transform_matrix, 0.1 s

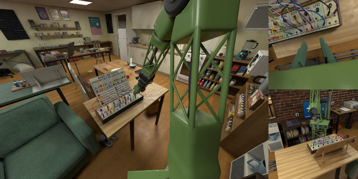R 677 151 997, 34 28 -90, 64 -77 1, 40. Base. Head -2 35. Camera 28 192 1493, 82 -3 -57, -3 -100 0
matrix: 0.688 0.640 0.342 0.677 0.577 -0.768 0.278 0.151 0.441 0.006 -0.898 0.997; gripper: 0.040
base: 0.000 0.000 0.000
head: -0.033 0.606

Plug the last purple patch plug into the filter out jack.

matrix: 0.703 0.640 0.309 0.669 0.587 -0.768 0.255 0.145 0.401 0.002 -0.916 1.018
head: -0.035 0.606
